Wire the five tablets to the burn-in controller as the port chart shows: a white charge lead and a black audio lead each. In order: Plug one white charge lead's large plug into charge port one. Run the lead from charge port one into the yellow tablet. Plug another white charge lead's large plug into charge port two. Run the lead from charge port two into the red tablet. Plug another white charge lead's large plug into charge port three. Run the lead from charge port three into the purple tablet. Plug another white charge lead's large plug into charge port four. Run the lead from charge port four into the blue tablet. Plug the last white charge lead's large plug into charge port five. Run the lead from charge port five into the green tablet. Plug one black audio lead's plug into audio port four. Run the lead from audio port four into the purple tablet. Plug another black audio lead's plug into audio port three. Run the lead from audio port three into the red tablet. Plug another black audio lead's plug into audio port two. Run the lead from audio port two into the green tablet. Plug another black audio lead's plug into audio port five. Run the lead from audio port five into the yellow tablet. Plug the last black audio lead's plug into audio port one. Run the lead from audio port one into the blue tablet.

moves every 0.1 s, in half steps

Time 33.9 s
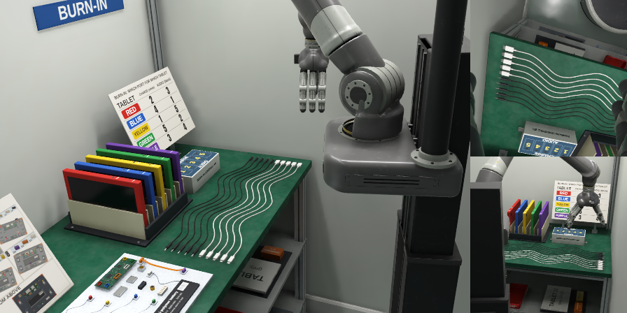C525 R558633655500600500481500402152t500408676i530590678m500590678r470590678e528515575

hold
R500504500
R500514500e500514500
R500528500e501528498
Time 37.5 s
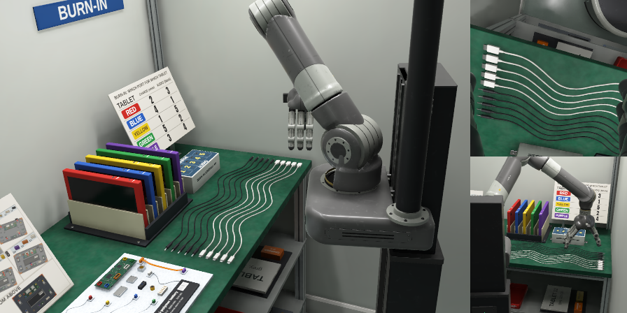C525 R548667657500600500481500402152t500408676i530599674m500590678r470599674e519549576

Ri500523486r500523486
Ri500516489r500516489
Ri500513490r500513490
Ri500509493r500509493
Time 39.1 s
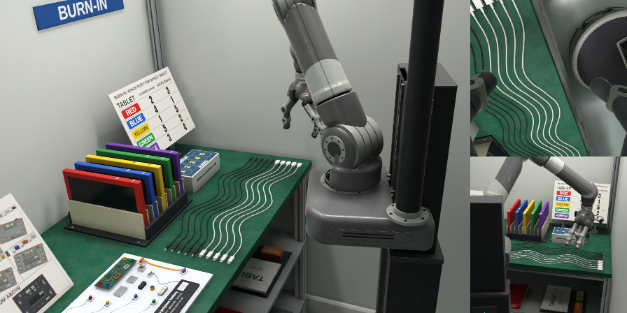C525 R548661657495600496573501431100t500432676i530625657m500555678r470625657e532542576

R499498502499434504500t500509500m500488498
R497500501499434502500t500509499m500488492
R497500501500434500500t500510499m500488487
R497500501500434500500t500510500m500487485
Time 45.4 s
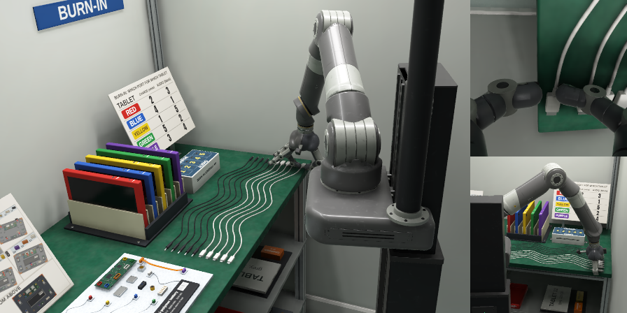C525 R552712681497598519410490542013t500481657i530623658m500517660r470623658e564567608

R487500512503512497500
R487500512506516496500
R496500505506520496500
R501498503508520494500
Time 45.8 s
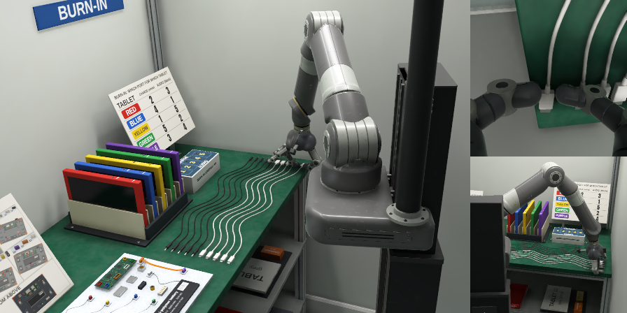C525 R551712683502598522415490552013t500481658i530623658m500517660r470623658e556567607

R501498503508520494500
hold
hold
hold
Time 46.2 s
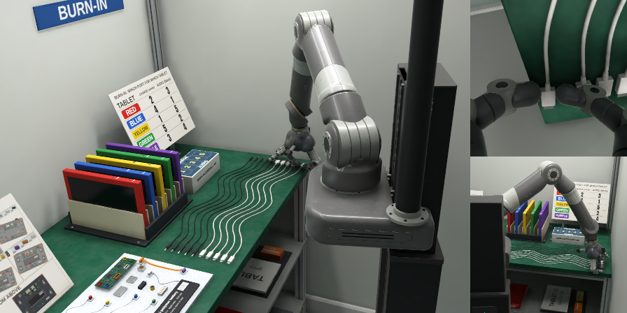C525 R551712683507597525420490559014t500480658i530623658m500517660r470623658e550566606

hold
hold
hold
R499500497500492500500
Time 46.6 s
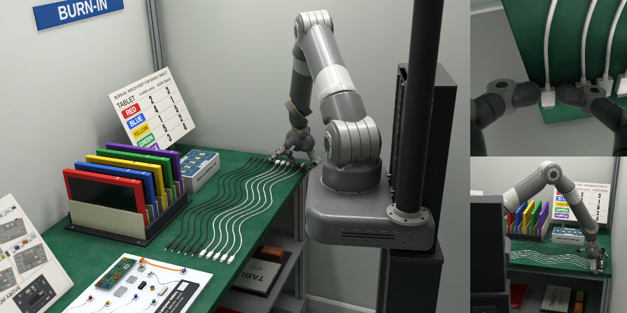C525 R551712683507597525420490559014t500480658i530623658m500517660r470623658e550566606

R497500497500486500500
R499500497500490500500t500501499
hold
hold
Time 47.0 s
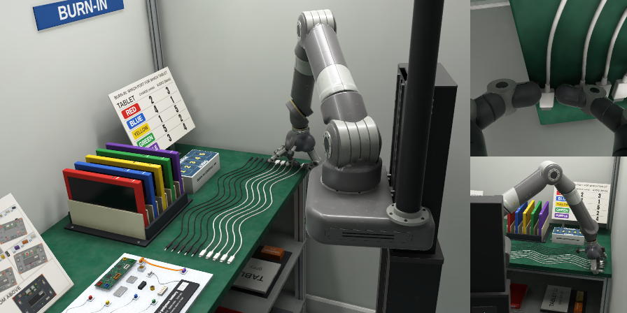C525 R551712683505597525416491553013t500481658i530623658m500517660r470623658e552566606

Rt500504500m500496500
R503500499t500505500m500495500
Rm500495500
Rt500499500m500499500
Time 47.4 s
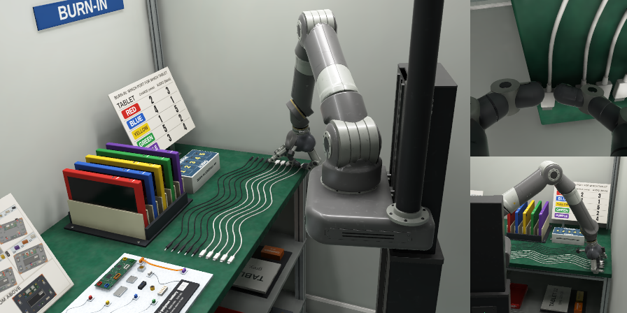C525 R551712683505597525416491553008t500484658i530623658m500515661r470623658e552566606

R500502500501500503500t500501498i500500499m500494496r500500499
R500500500502500505500t500504497i500496503m500490494r500496503
R503488499504500506500t500507496i500492506m500487493r500492506
R503474499504500506500i500492506r500492506
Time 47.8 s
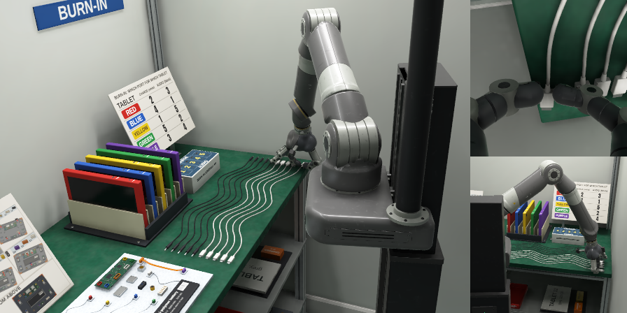C525 R551711683503596527416487553008t500482658i530616665m500514660r470616665e555565606

R500468500t500509495i500495504r500495504
R500470500i500498501r500498501
R500480500
Ri500499500r500499500
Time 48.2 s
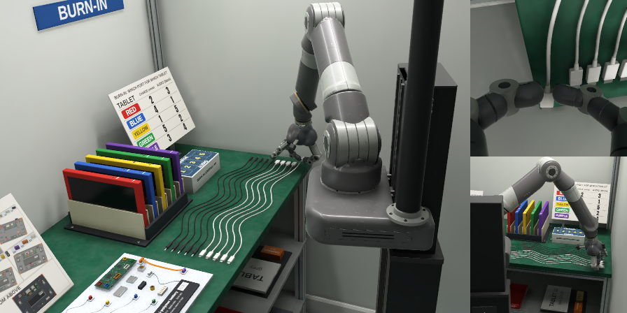C525 R551705683501596528417485553008t500483658i530609670m500514660r470609670e557561603

Ri500495503r500495503
Ri500493504r500493504
R500496500t500510494i500493504m500485491r500493504
R500474500t500513492m500480488
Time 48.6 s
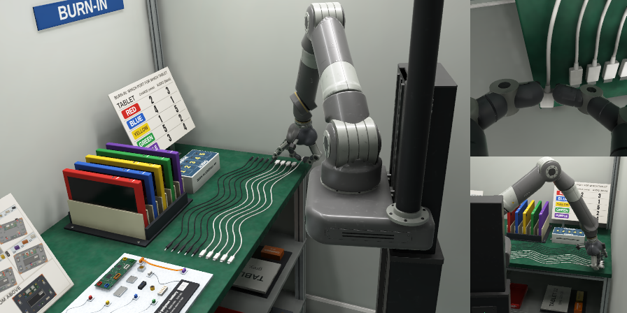C525 R551704683501596528417486553008t500483658i530602673m500514660r470602673e557560603

R500446500t500514491i500496502m500479487r500496502
R503416499502502501500m500478487
R507396498503502499500t500515491i500497501r500497501
R511380500
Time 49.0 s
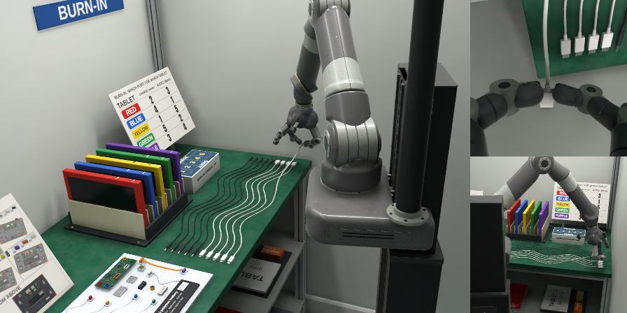C525 R552684683502595530417485553008t500483659i530598675m500514661r470598675e559551594

R513372500503500499500i500497501r500497501
R515368499503502499500i500497501r500497501
R512368496503502499500
R510366497505502498500
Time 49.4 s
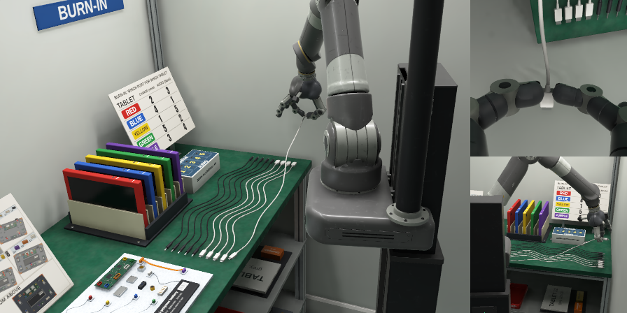C525 R555655682503594533417484554008t500483659i530595676m500514661r470595676e561538578

R508366496507504498500
R502368494508504496500
R494370492510506497500
R472378488516508497500
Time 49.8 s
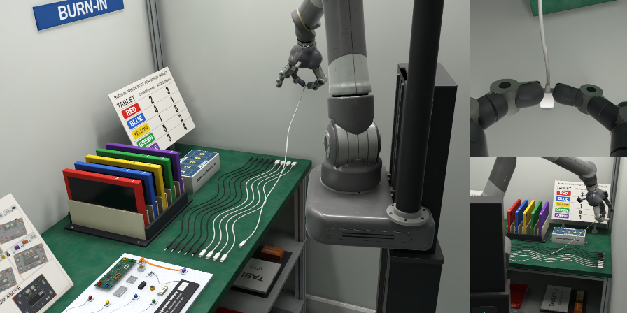C525 R554626681506591540419481555008t500483659i530595676m500514661r470595676e560530562

R449394482522510497500
R420440474523510500500
R400486471524510504500
R392514471523510508500
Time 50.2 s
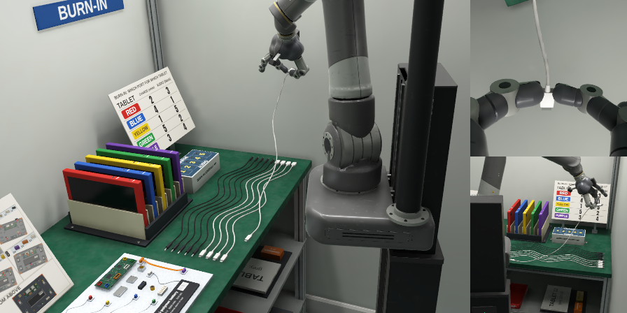C525 R536616675508583555424469557008t500483659i530595676m500514661r470595676e557526548

R392524469521508514500
R392530464517506517500
R392536464514504522500
R389540465512502527500
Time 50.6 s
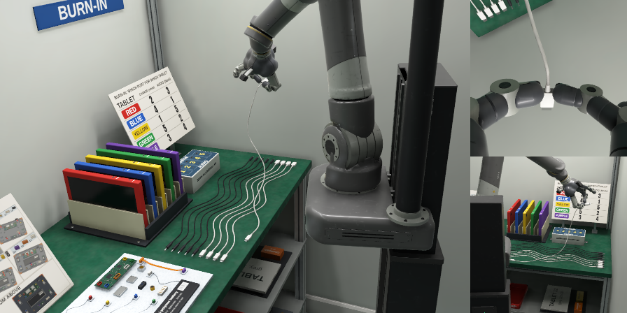C525 R511622668500576565432452555008t500483659i530595676m500514661r470595676e553526545

R389546467505500534500
R390550468499498538500
R396552470496498543500e485508524
R400554471490496547500
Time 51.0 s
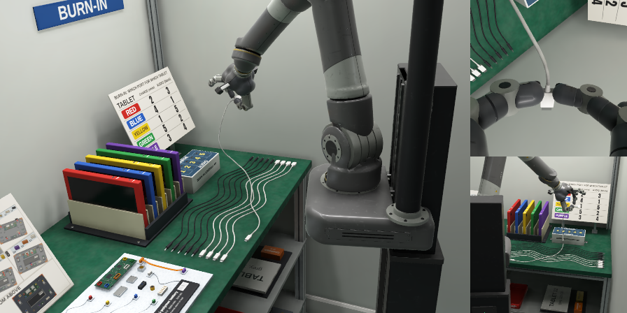C525 R487633661477573565448435555008t500483659i530595676m500514661r470595676e549527548

R407554476484496552500
R412556480480496552500
R417558484477498553500e482522564
R426558489475500555500e483530572
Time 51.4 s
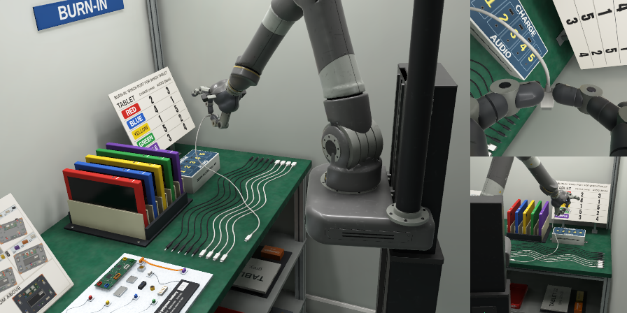C525 R466646656449568553475429566008t500483659i530595676m500514661r470595676e544531559

R431556491472502556500e488538583
R437556493470504555500
R442556497468506555500
R443558499468508555500
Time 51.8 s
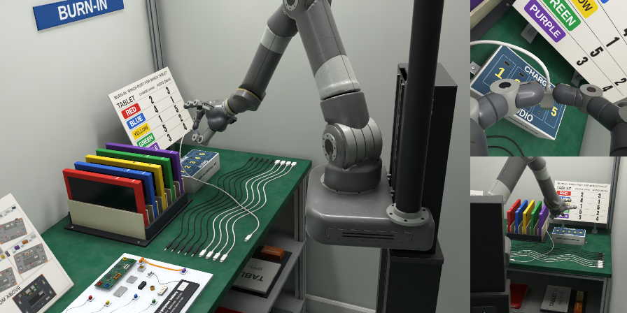C525 R451658654426553541504442582008t500483659i530595676m500514661r470595676e541541577

R446560502468512555500
R449562506467514552500
R451564508466516549500
R454564509467518546500
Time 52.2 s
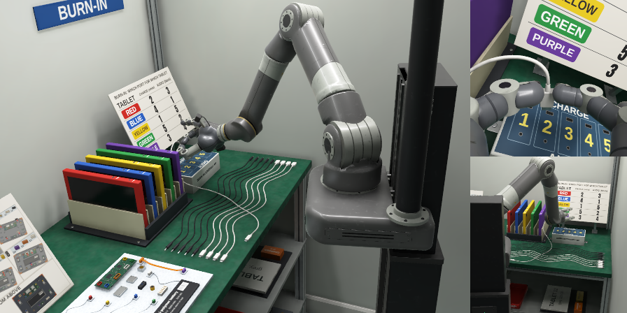C525 R438671654414533538530472591008t500483659i530595676m500514661r470595676e541560599

R462560512472518539500
R470552513479516531500
R479542512485512520500
R487530512489508513500
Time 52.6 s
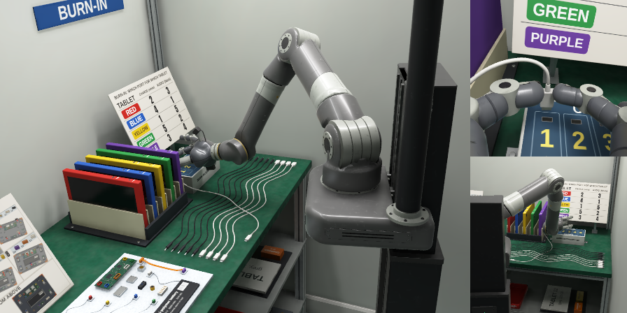C525 R432682656412522542542493591008t500483659i530595676m500514661r470595676e540580612

R495514507
R501504504499502502500
R502500501
hold
Rt500515490r500509495
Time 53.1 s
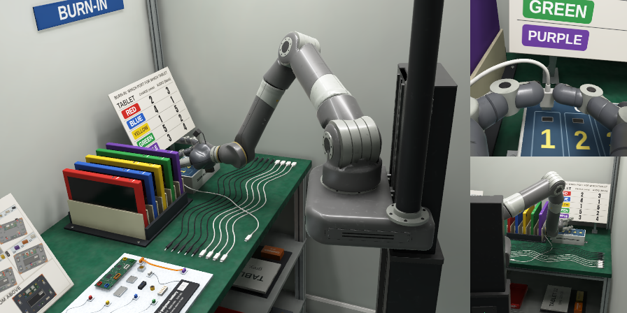C525 R432683656412521543543495590008t500483659i530595676m500514661r470595676e541583614

Rr500513493
Rr500513493
Rr500513492
Rr500512492
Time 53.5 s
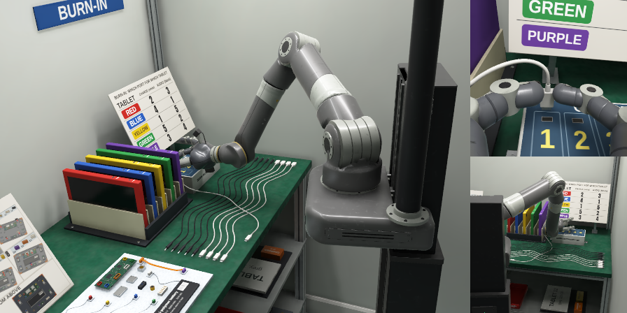C525 R432683656412521543543495590008t500483659i530595676m500514661r470607669e541583614

Rr500512491
Rr500510492
Rr500508494
hold
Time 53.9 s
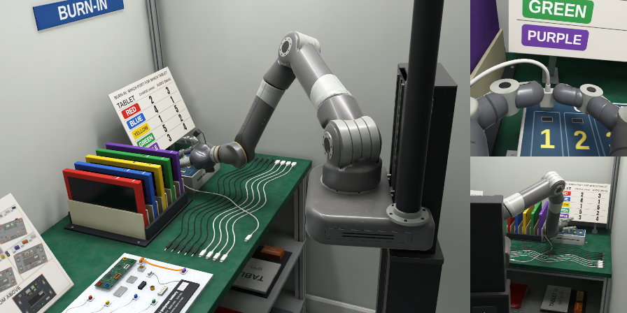C525 R432683656412521543543495590008t500483659i530595676m500514661r470621660e541583614

hold
R504510499
R508520501502500501500
R506518502
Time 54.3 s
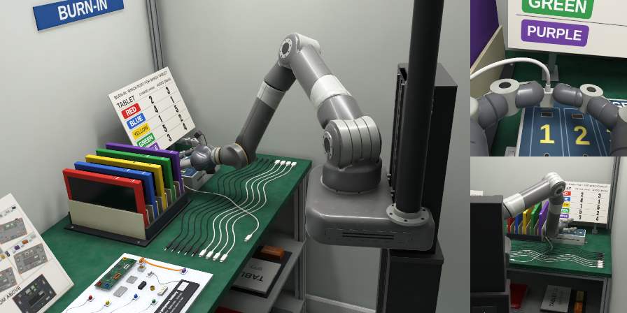C525 R432685656412521543543495590008t500483659i530595676m500514661r470625657e541585615

R502508501
R498504499
R498506499
R500508500
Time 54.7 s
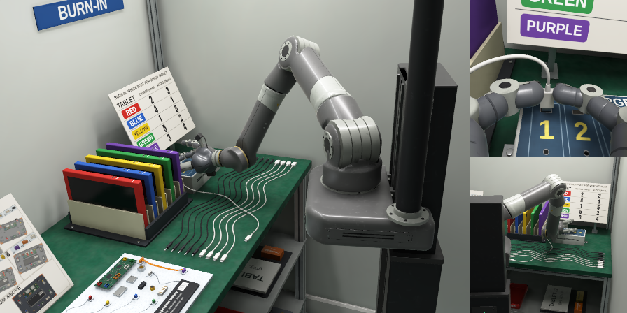C525 R432686657412520543543494590008t500483659i530595676m500514661r470625657e541587615

R500508500499502497500
R499506502494502487500
R497504501488502479500e475446470
R500502500491502484500
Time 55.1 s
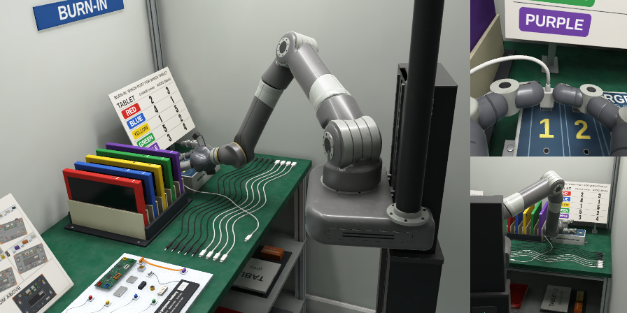C525 R432687657415529543544495590008t500483659i530595676m500514661r470624657e538581612

hold
hold
hold
R502508501
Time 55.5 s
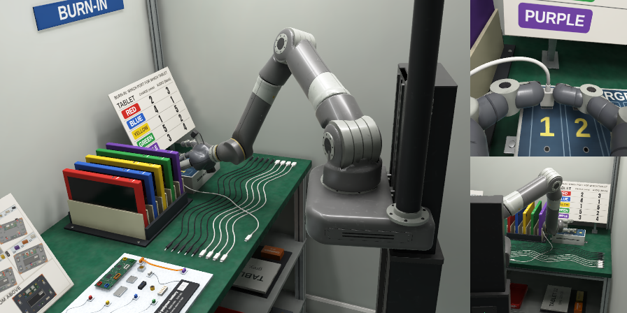C525 R432687657416532543544495590008t500483659i530595676m500514661r470624657e537579611

R502512501
R502516501
R502518501
R502520501
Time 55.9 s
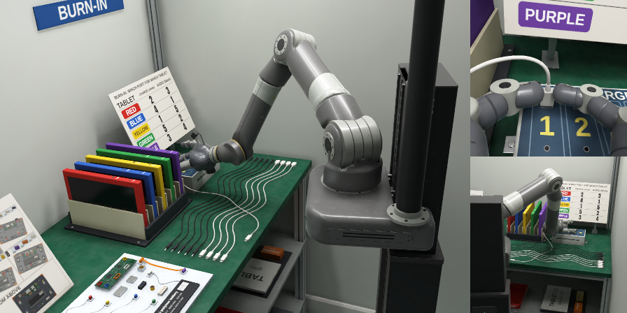C525 R432688657415532543544495590008t500483659i530595676m500514661r470624657e537580612

R502520501
R502516501
R502518501
hold
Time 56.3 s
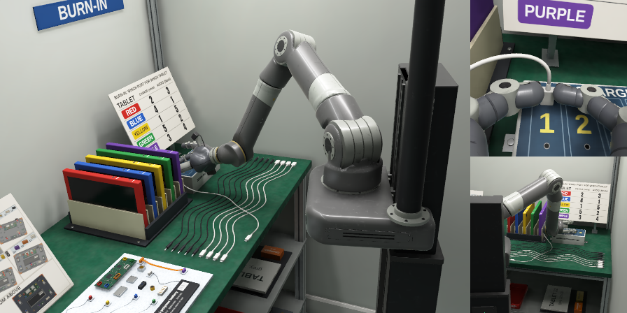C525 R433689657415531543544495590008t500483658i530595676m500515661r470624657e537581612

hold
Rr500504496
R502514501
Rr500504496
hold
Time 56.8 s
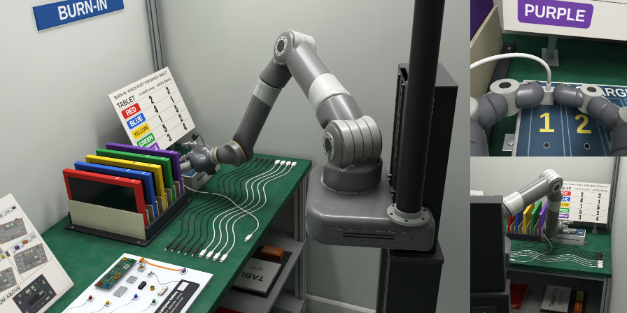C525 R433689657415531543544495590008t500483658i530595676m500514661r470628654e537581612

Rr500499501
hold
R500512500t500511493m500483490
R500508500t500504498m500494497r500500499
R500504500t500499500m500501500r500501499
R500502500t500498500m500502500
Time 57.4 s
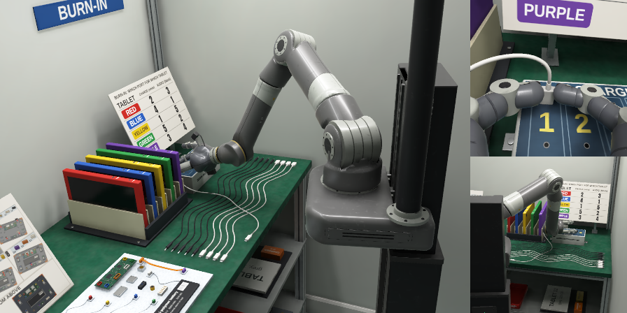C525 R433689657416532543544495590009t500483658i530595676m500515661r470628654e537581612

Rt500496500m500503500
R500498500
R502494501t500498500m500502500
R505490498
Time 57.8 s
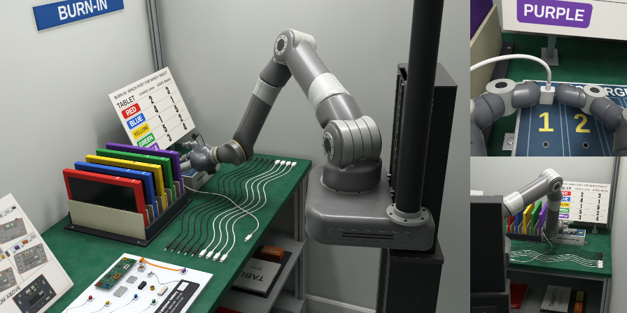C525 R433688657416532543544495590015t500480658i530595676m500518661r470629653e537580612

R511484493i500512494r500498502
R520472490t500501500i500520489
R530462487501500498500i500520488m500499500r500497503
R536458487496500492500i500516489m500499499
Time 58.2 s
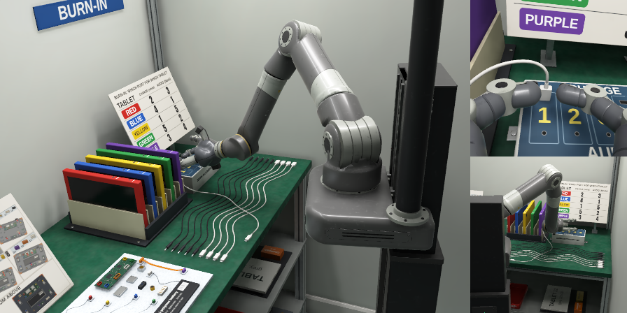C525 R438682654416534543544495590014t500480658i530614666m500518661r470626655e541574609

R542458489490502486500i500512491
R563460495483504477500r500499501
R584462496477508469500i500505496
R592470490473512461500i500502498
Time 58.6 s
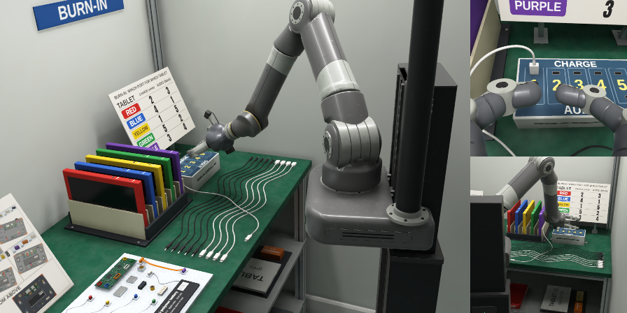C525 R454674653427554541548498588013t500481658i530624658m500517660r470625657e547555597

R592482479471514456500e518418413
R587490469472518452500
R582494459473522450500i500503497
R574498441473528450500
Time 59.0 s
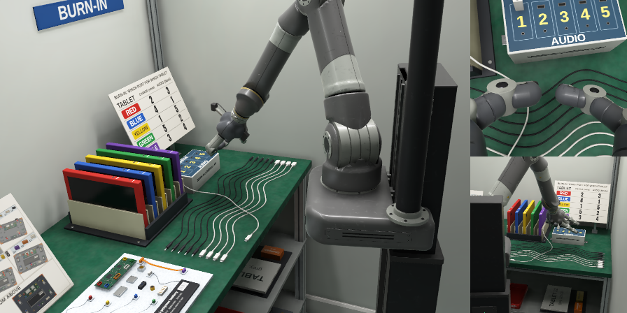C525 R474673644456583536560498580013t500481658i530622660m500517660r470625657e550540579

R565502429474532453500
R552504417475536455500
R548506411474542459500e457486453
R539508406475546464500e466494471
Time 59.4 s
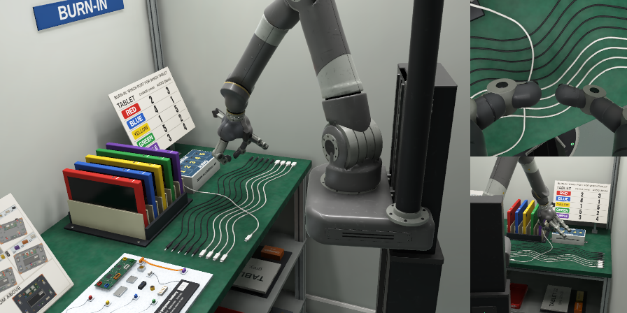C525 R486674626492596526579490560013t500481658i530622659m500517660r470625657e542534565

R532512403477548469500e465502484
R524516400478550473500
R520516399478554479500
R518520400479556486500
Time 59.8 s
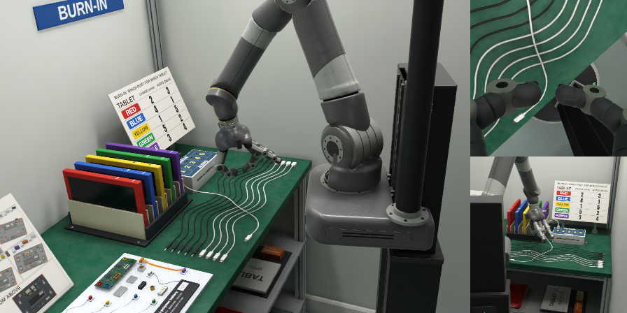C525 R492677603515599508595483527013t500481658i530622659m500517660r470625657e536534561

R513524401480556491500
R511528402480558497500
R507532407482560504500
R507538413483560511500e510502514
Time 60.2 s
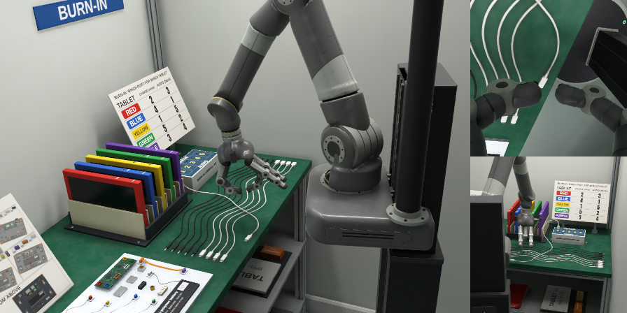C525 R494683582514598488598484485013t500481658i530623659m500517660r470625657e533534561

R505544419484560516500e514504520
R503550436488554517500e510508527
R501552454490544516500
R500546470493532514500
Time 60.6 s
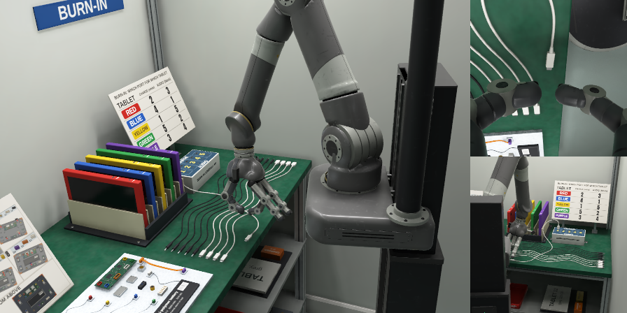C525 R495694569496598478587492451013t500481658i530623659m500517660r470625657e535536566

R500538487496522511500
R501524496497512508500
R501510498
hold
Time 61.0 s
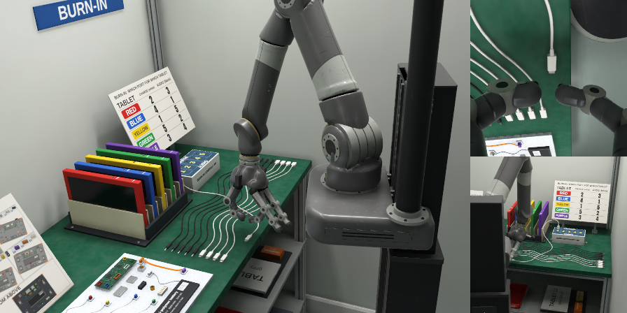C525 R495698568490597477583495445013t500481658i530623659m500517660r470625657e536539572

hold
R506522502500498500500t500501499i500502498m500499500
R509544505500494500500t500502499m500497499r500499501e474530533
R511550506500492500500t500500499m500499500r500499500e468536536
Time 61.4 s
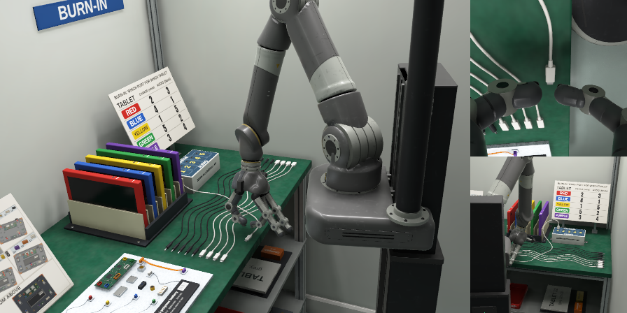C525 R496705568491597477585495447011t500481658i530622660m500515660r470625657e533543576

R511546506500492500500t500501500i500504496e475534536
R509534503i500504496r500501499e482526528
R504522501
R500514500502500501500i500504496
